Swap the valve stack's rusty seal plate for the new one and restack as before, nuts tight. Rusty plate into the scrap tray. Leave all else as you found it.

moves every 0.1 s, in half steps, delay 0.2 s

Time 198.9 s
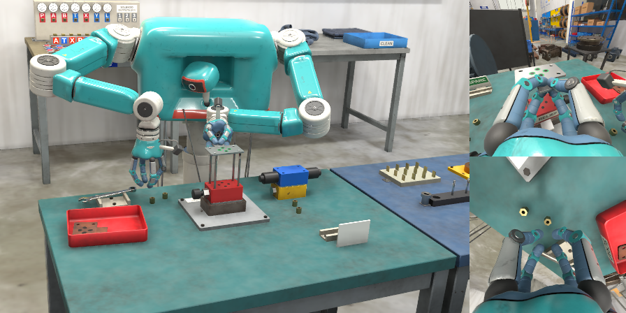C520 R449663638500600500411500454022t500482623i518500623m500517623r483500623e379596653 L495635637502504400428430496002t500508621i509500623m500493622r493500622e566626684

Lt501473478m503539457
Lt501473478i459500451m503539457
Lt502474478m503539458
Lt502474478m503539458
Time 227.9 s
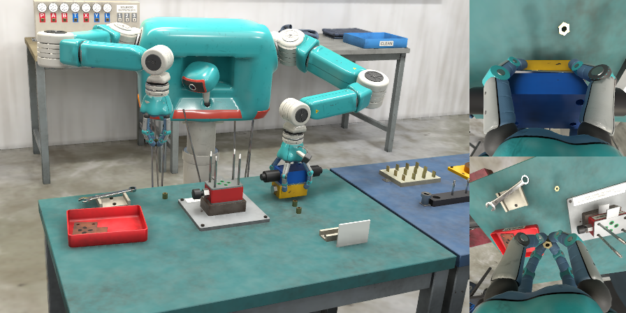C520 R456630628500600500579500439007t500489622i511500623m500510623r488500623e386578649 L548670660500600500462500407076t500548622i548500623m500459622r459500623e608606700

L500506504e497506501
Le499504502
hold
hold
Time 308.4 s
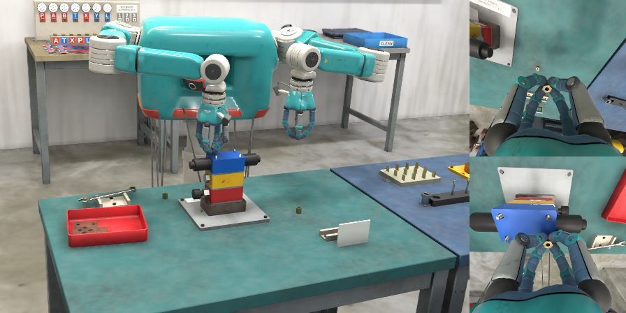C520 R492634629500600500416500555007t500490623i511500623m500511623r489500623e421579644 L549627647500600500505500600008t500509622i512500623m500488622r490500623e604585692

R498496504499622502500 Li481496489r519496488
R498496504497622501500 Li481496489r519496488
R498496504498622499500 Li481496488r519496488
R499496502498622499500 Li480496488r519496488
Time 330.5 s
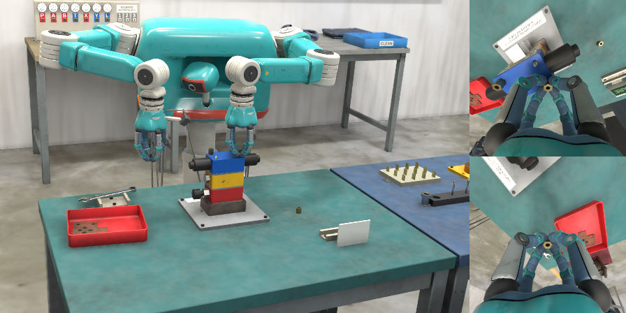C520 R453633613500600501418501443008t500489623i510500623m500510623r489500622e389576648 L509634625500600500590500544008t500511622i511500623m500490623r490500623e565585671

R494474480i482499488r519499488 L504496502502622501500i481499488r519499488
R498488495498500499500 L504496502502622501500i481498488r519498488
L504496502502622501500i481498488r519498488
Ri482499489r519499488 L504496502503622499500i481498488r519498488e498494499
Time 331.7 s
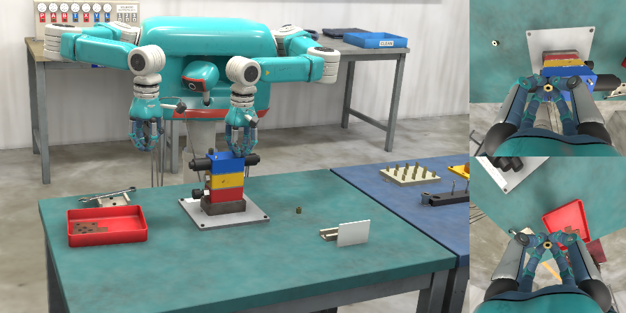C520 R452627607500600500419500442008t500489623i511500623m500510623r489500622e391573648 L510634625500600500440500420008t500512623i511500623m500490623r489500623e565584672

L500494500498454499500t500502500i502500500m500498500r498500500e498494499
L499496502498404499500t500503499i503500499m500497499r497500499
Ri482499489r518499489 L499496502498382499500t500504499i504500499m500496499r497500499
Ri482499489r518499489 L501498503498380499500t500502500i504500500
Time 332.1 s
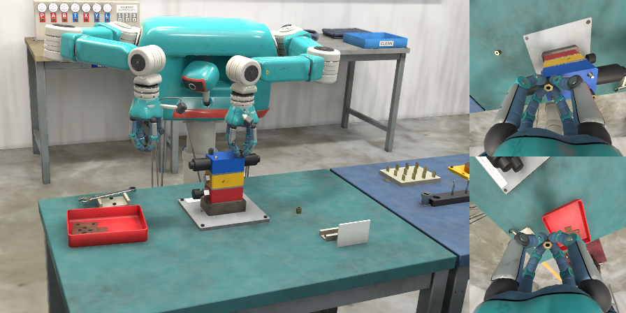C520 R452627607500600500419500442008t500489623i511500623m500510623r489500622e391573648 L510634625500600500460500408013t500514623i513500623m500488623r486500624e565583671

Ri482499489r518499489 L499498502496378498500t500501500e500498500
Ri482499489r518499489 L499498502496378498500i502500500m500498500r498500500
Ri482499489r518499489 L499496502496378498500t500501500m500498500
Ri482499489r518499489 L500498504498378499500t500501501i501500500m500498501
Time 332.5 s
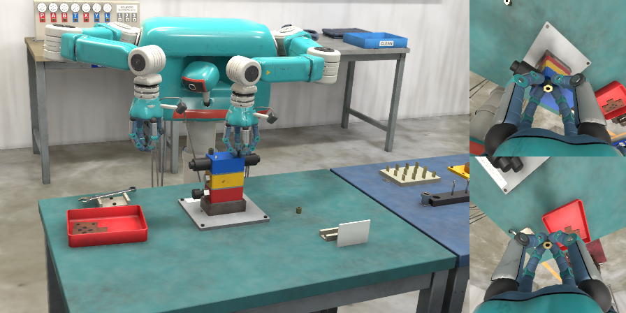C520 R452627607500600500419500442008t500489623i511500623m500510623r489500622e391574648 L510634625500600500546500411018t500516622i517500623m500484622r484500623e565584671

Ri482499489r518499489 L498498504498378499500
Ri482499489r518499489 L499498502498378499500e496500498
Ri482499489r518499489 L499498502496378498500t500501500
Ri482499489r518499489 L501496503496378498500
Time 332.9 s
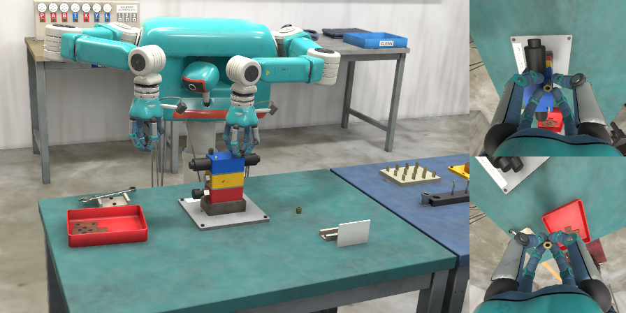C520 R452627607500600500419500442008t500489623i511500623m500510623r489500622e391574648 L510634625500600500598500481021t500517623i517500623m500482623r483500623e565585671

Ri482498489r518499489 L501496503498378499500
Ri482498489r518498489 L499498502498378499500e496500498
Ri482498489r518498489 L499498502496378498500
Ri482498489r518498489 L499496502496378498500
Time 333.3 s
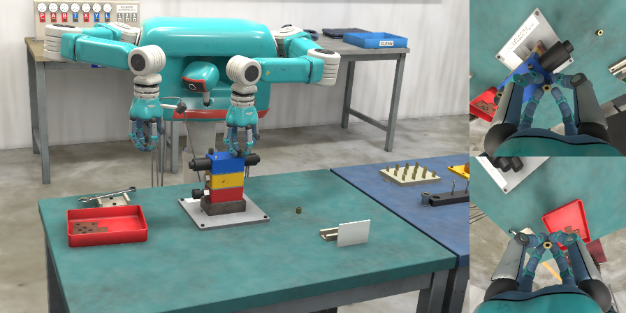C520 R452627607500600500419500442008t500489623i511500623m500510623r489500622e391574648 L510634625500600500576500565022t500518623i517500623m500482623r483500623e565585671

Ri482498489r518498489 L499498502496378498500
Ri482498489r518498489 L499498502498378499500e498500499
Ri482498489r518498489 L499498502498378499500
Ri482498489r518498489 L501496503496378498500
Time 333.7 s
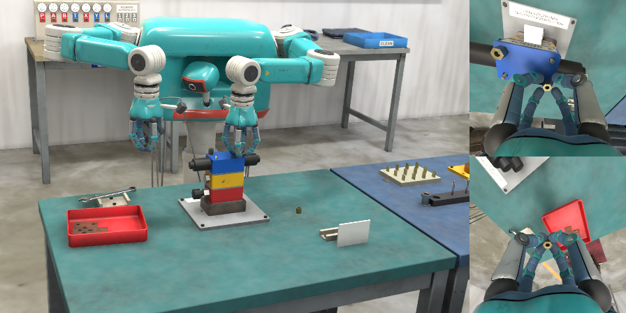C520 R452627607500600500419500442008t500489623i511500623m500510623r489500622e391574648 L510634625500600500497500600022t500518623i517500623m500482623r483500623e565586671

Ri482498489r518498489 L499496502496378498500
Ri482498489r518498489 L499498502496378498500
R499498502i482498490r518498490 L499498502496378498500
Ri482498490r518498490 L501498503496378498500t500496500i496500500m500504500r504500500e502502501
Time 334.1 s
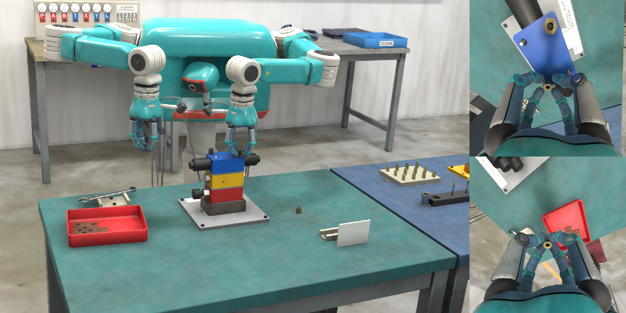C520 R452627607500600500419500442008t500489623i511500623m500510623r489500622e391574648 L510634625500600500420500560022t500518623i517500623m500482623r483500623e564587671

Ri482498489r518498489 L499496502496378498500t500495500m500505500
Ri482498489r518498489 L499496502496386498500t500495500i495500500m500505500r505500500
Ri482498489r518498489 L499498502498428499500t500495500i495500500m500506500r505500500
Ri482498489r518498489 L501498503498472499500t500495500i495500500m500506500r505500500
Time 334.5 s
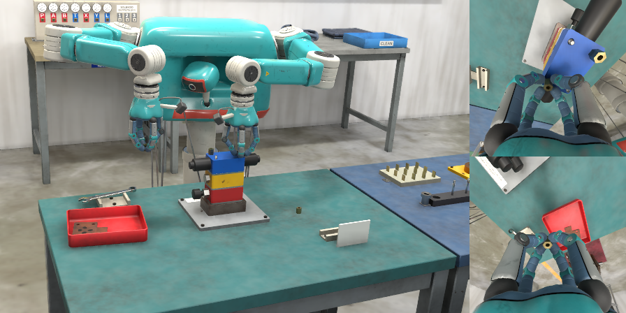C520 R452627607500600500419500442008t500489623i511500623m500510623r489500623e391574648 L510634625500600500403500477014t500514623i514500623m500486623r486500623e564588671

Ri482498489r518498489 Lt500500499i495500500m500506500r505500500
Ri482498489r518498489 L501498503500500500500t500496498i496500498m500505497r505500498
Ri482498489r518498489 L501498503502508501500t500491495i488500493m500513492r511500493
Ri482498489r518498489 L499498502502550501500t500485492i482500488m500519487r518500488
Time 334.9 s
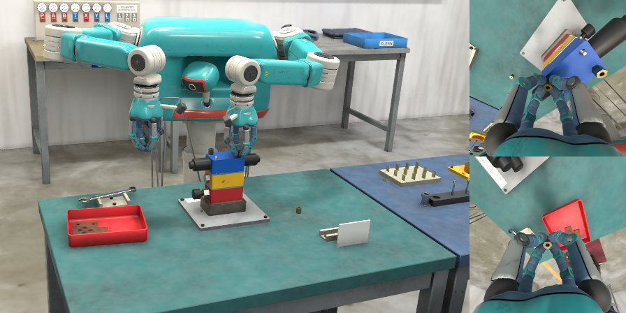C520 R452627607500600500419500442008t500489623i511500623m500510623r489500623e391574648 L510634625500600500406500465011t500513624i512500624m500489625r488500624e564588671

Ri482498489r518498489 L499498502502596501500i480500487m500519487r519500487
Ri482498489r518498489 L499496502502618501500t500486492i481500488r519500488e504490502
Ri482498489r518498489 L501496503502622501500m500518488
Ri482498489r518498489 L501496503504622502500m500518489r518500489
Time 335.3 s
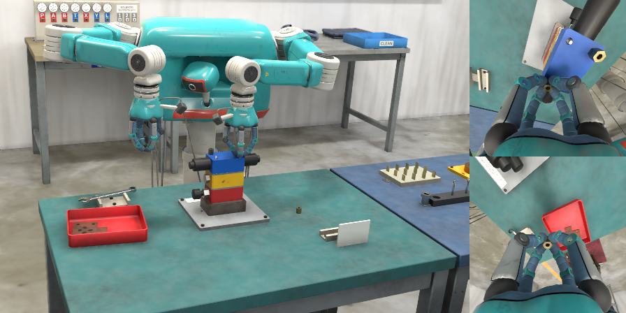C520 R452627607500600500419500442008t500489623i511500623m500510623r489500623e391574648 L510634625500600500402500522008t500511623i511500623m500490623r489500623e564587671

Ri482498489r518498489 L501496503504622502500
Ri482498489r518498489 L501496503504622502500
Ri482498489r518498489 L501496503502622501500e499490497
Ri482498489r518498489 L501496503502622501500
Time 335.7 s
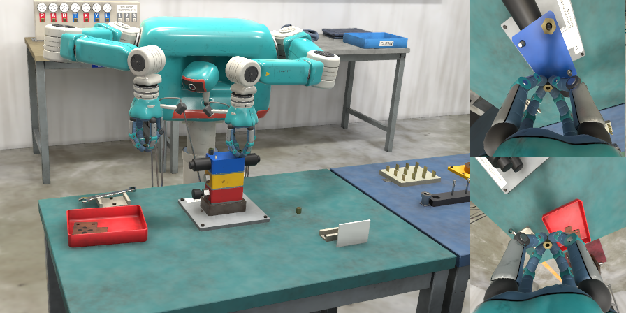C520 R452627607500600500419500442008t500489623i511500623m500510623r489500623e391574648 L510634625500600500456500590008t500511623i511500623m500490623r490500623e565587672

Ri482498489r518498489 L501496503504622502500
Ri482498489r518498489 L501496503504622502500
Ri482498489r518498489 L501496503502622501500
Ri482498489r518498489 L503496504502622501500e502494501
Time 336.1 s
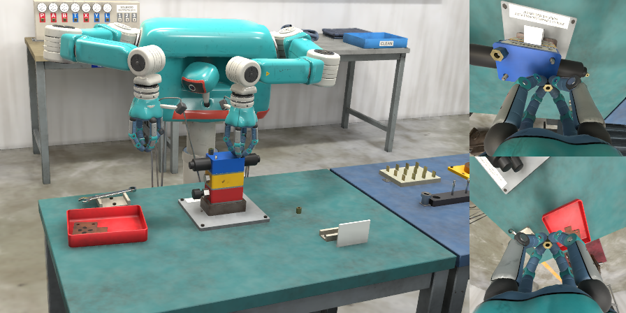C520 R452627607500600500419500442008t500489623i511500623m500510623r489500623e391574648 L509634625500600500543500590008t500511623i511500623m500490623r489500623e565586671

Ri482498489r518498489 L503496504503622499500
Ri482498489r518498489 L503496504503622499500
Ri482498489r518498489 L503496504504622502500
Ri482498489r518498489 L503496504504622502500
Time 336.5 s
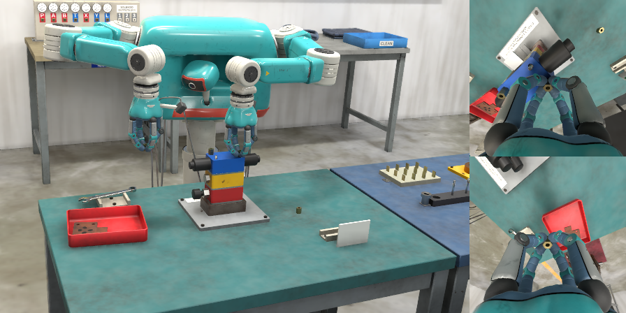C520 R452627607500600500419500442008t500489623i511500623m500510623r489500623e391573648 L509634625500600500597500523008t500511623i511500623m500489623r489500623e565585672

Ri482498489r518498489 L503496504502622501500e501490498
Ri482498489r518498489 L504496502502622501500
Ri482498489r518498489 L504496502502622501500
Ri482498489r518498489 L502496501502622501500
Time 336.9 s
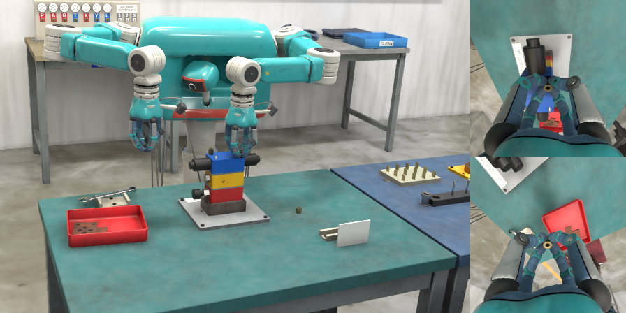C520 R452627607500600500419500442008t500489623i511500623m500510623r489500623e391574648 L509634625500600500578500438008t500511623i511500623m500490623r489500623e565584671

Ri482498489r518498489 L502496501502622501500
Ri482497489r518498489 L502496501502622501500
Ri482497489r518497489 L502496501502622501500e502494501
Ri482497489r518497489 L502496501502622501500
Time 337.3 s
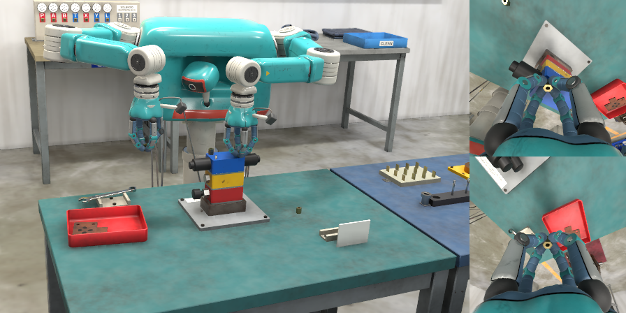C520 R452627607500600500419500442008t500489623i511500623m500510623r489500623e391574648 L509634625500600500500500400008t500511623i511500623m500490623r489500623e565585671

Ri482497489r518497489 L502496501502614501500t500490494i485501491m500514492r514501492
Ri482497489r518497489 L502496501502572501500t500497499i495500498m500505498r505500498
Ri482497489r518497489 L502494501500518500500t500501500i501500500m500499500r499500500
Ri482497489r518497489 L501494503498454499500t500502500i502500500m500498500r498500500
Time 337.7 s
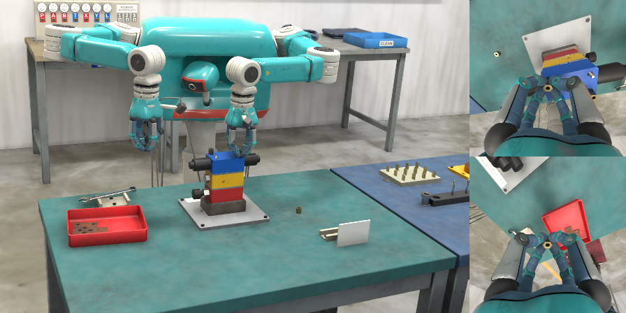C520 R452627607500600500419500442008t500489623i511500623m500510623r489500623e391574648 L510634625500600500432500427009t500512623i511500623m500489623r489500623e565584671

Ri482497489r518497489 L501496503496406498500t500503499i503500499m500497499r497500499e502498501
Ri482497489r518497489 L499498502496382498500t500503499i504500499m500496499r497500499
Ri482497489r518497489 L499498502498378499500t500504500i505500500m500495500r496500500
Ri482497489r518497489 L499498502498378499500t500503500r496500500e500498500
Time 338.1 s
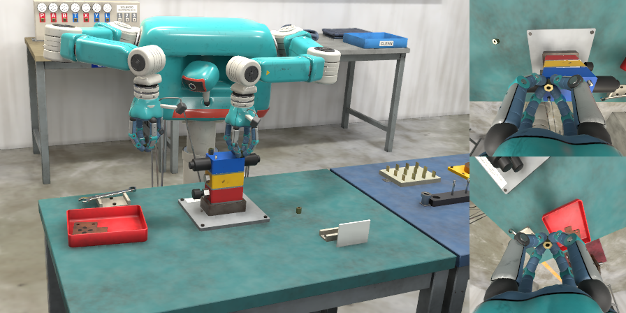C520 R452627607500600500419500442008t500489623i511500623m500510623r489500623e391573648 L510634625500600500481500402015t500515623i513500622m500486623r485500623e565584672

Ri482497489r518497489 L499496502496378498500
Ri482497489r518497489 L499496502496378498500r499500500
Ri482497489r518497489 L499498502498378499500
Ri482497489r518497489 L499498502498378499500
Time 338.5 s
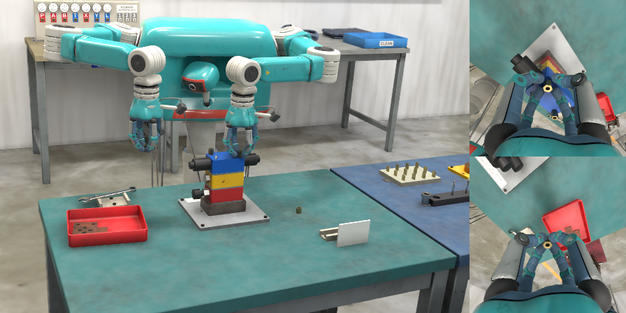C520 R452627607500600500419500442008t500489623i511500623m500510623r489500623e391574648 L510634625500600500565500424022t500518623i517500623m500483623r482500623e565584671

Ri482497489r518497489 L499498502496378498500
Ri482497489r518497489 L499498502496378498500e500498500
Ri482497489r518497489 L500498504498378499500
Rt500513493i482497489r518497489 L501496503498378499500
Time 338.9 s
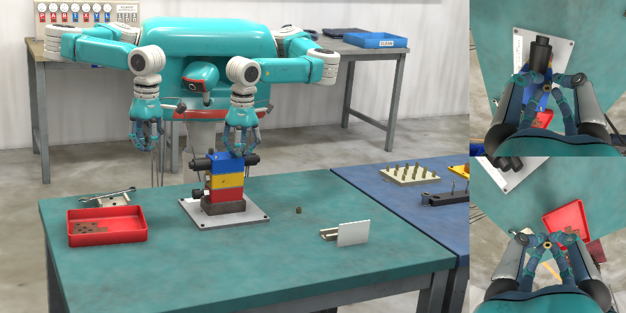C520 R452627607500600500419500442008t500489623i511500623m500510623r489500623e391574648 L510634625500600500600500503022t500518623i517500623m500482623r482500623e565585671

Ri482497489r518497489 L499496502496378498500
Ri482497489r518497489 L499498502496378498500
Ri482497489r518497489 L499498502496378498500e500500500
Ri482497489r518497489 L499498502498378499500
